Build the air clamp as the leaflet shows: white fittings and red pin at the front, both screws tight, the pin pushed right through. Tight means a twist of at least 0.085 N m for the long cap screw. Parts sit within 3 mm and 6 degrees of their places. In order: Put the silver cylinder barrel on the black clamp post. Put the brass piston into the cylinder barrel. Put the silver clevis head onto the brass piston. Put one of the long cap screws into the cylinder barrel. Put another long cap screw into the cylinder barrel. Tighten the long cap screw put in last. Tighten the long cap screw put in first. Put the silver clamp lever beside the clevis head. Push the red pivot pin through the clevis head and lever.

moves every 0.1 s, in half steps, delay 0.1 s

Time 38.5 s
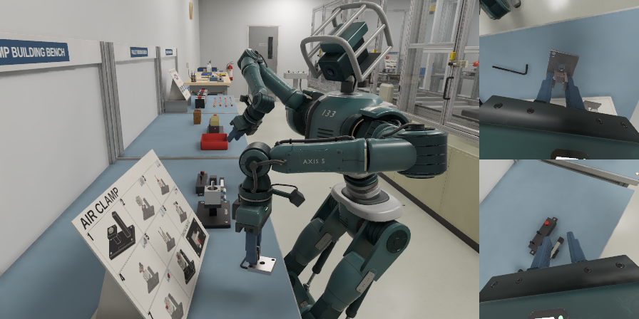C517 R493582573450571549571500571030e510510613 L508607414500600499464499407023e583545402

L464470618500540500500e438470523
L462468617500540500500e431466531
L462468617502542501500e430468535
L462468617503542499500e429472541
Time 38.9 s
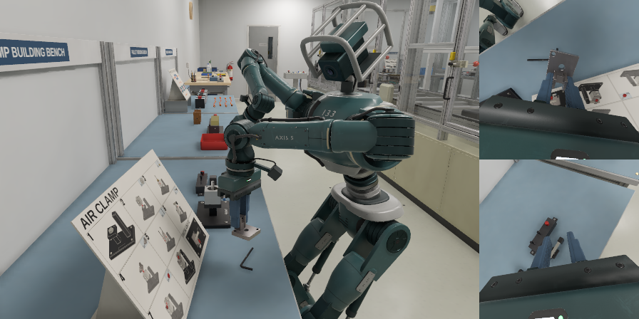C517 R493582573450571549571500571030e510510613 L500600439500600499438499422023e570539407

L463470615500540500500e427474547
L463468615500540500500e424476555
L465468616500540500500e427478562
L463468615500542500500e430480568
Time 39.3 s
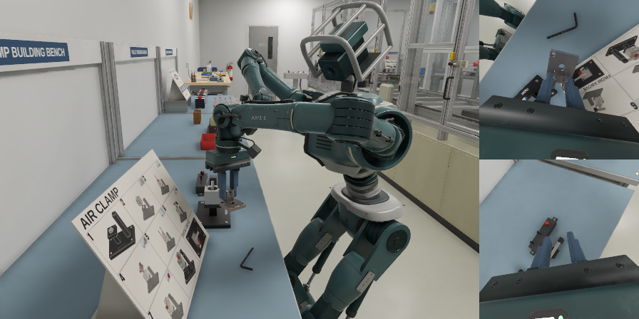C517 R493582573450571549571500571030e510510613 L493594464500600500417500444023e555533418

L462472617500542500500e430484576
L463474620502542501500e432488582
L465484616502540501500e438494584
L464494611500538500500e443502587
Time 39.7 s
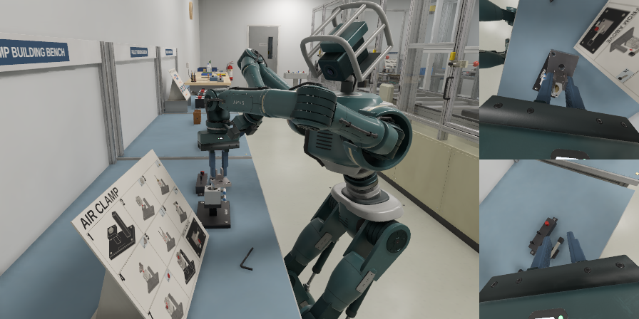C517 R493582573450571549571500571030e510510613 L485588489500600500404500471023e540529434

L468508594500532500500e455506578
L477524569502526501500e467516555
L489526538501516503500
L495514514
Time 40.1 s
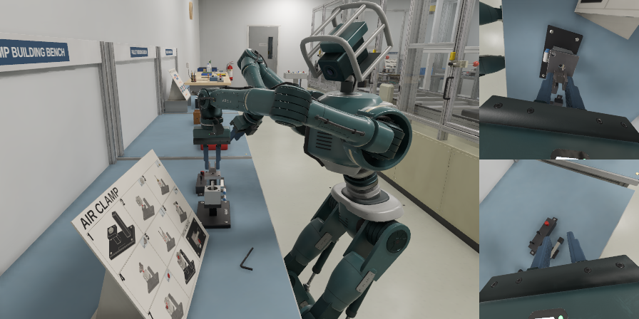C517 R493582573450571549571500571030e510510613 L479591507500600501400500493023e530531450

L499504502500502500500
hold
hold
L501502498
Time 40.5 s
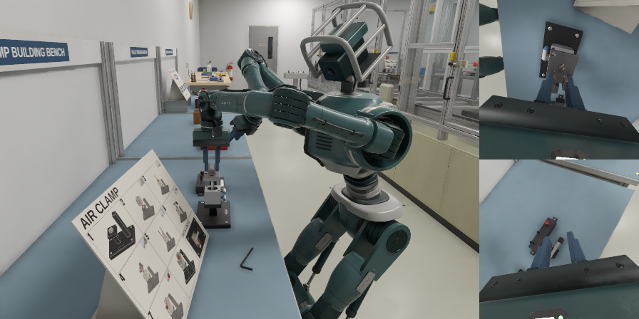C517 R493582573450571549571500571030e510510613 L479592507500600501400500495023e529532451

L502506497501500498500
L502512497
L501512498
L500512500
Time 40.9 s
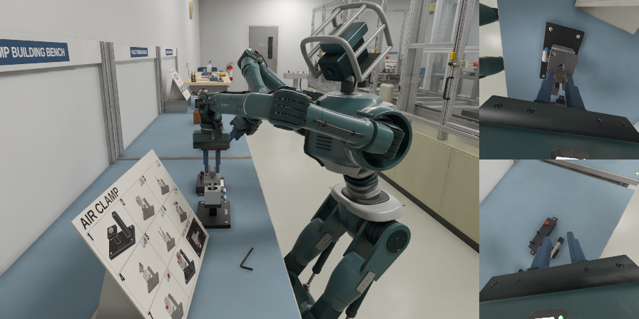C517 R493582573450571549571500571030e510510613 L479594507501600501400501495023e529533451

L500512500
hold
hold
L500500500
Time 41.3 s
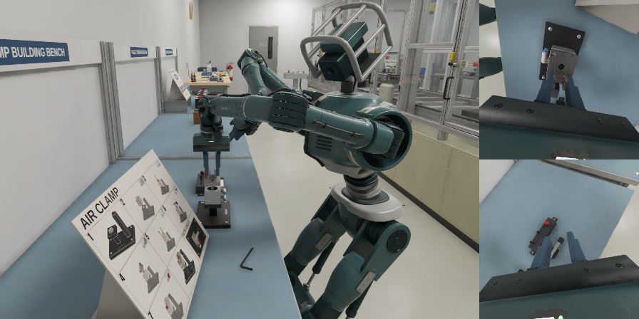C517 R493582573450571549571500571030e510510613 L479596507501600501400501495023e528534450

hold
L500502500
L500514500
L502526501
L500524500
L500512500
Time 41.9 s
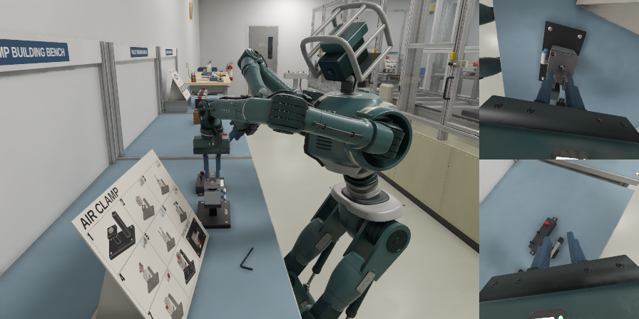C517 R493582573450571549571500571030e510510613 L479599507501600501400501495023e528536450

L500504500
hold
hold
hold
L500502500500500500527
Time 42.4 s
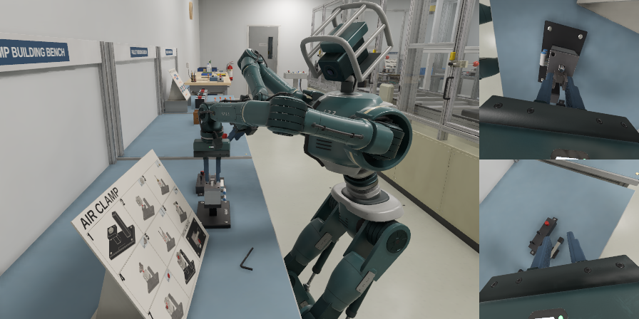C517 R493582573450571549571500571030e510510613 L479600507501600501400501495023e528537450

hold
hold
hold
hold
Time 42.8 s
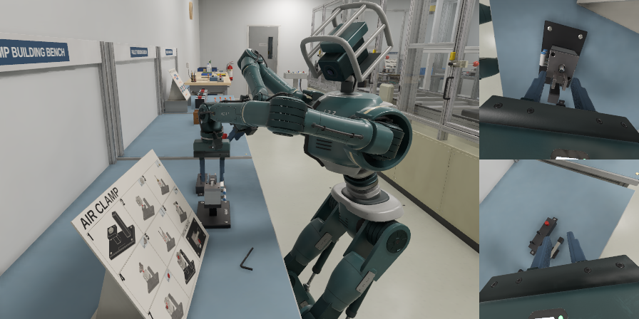C517 R493582573450571549571500571030e510510613 L479601507501600501400501495050e528537450

hold
R494504498498498496500 L500496500
R463530483485484480500 L500476500
R430558467470470463500 L502454497
R412572462464462454500 L515442474e521466476
